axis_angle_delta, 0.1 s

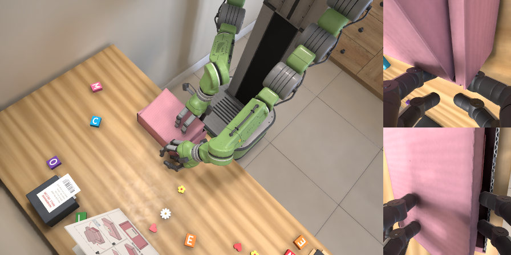R 592 56 96, 36 0 -93, -93 1 -36, 68, tips 18 -41 146, 18 43 146, -18 43 146, -18 -41 146. L 725 93 59, 29 -57 -77, 13 82 -56, 16, tips 18 16 147, 18 -16 147, -18 -16 147, -18 16 146. Base. Camera 1057 356 1140, -39 -24 -89, -70 70 13

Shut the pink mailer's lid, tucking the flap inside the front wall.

right position: -0.8 -0.3 0.0; rotation: 0.00 1.00 0.00 4.0; gripper: 7.8; thumb: 0.0 -0.6 0.0; index: 0.0 0.5 0.0; middle: 0.0 0.5 0.0; ring: 0.0 -0.7 0.0
left position: 0.0 0.0 -0.1; rotation: 0.55 -0.45 -0.71 0.1; gripper: 1.5; thumb: 0.0 0.0 0.0; index: 0.0 0.0 0.0; middle: 0.0 0.0 -0.1; ring: 0.0 0.0 0.0
base: 0.0 0.0 0.0
